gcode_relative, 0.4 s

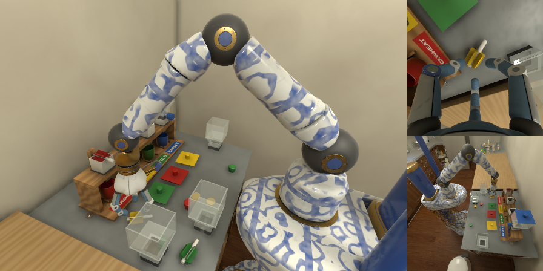R 530 124 77, 0 0 -100, -54 84 0, 45, tips 0 -30 147, 27 15 147, -27 15 147. Base. Camera 211 476 609, 27 -82 -51, -93 -35 7

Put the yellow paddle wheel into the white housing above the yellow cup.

G91 G1 X-2.8 Y1.4 Z-8.5 A0.0 B0.0 C0.2 S45.3
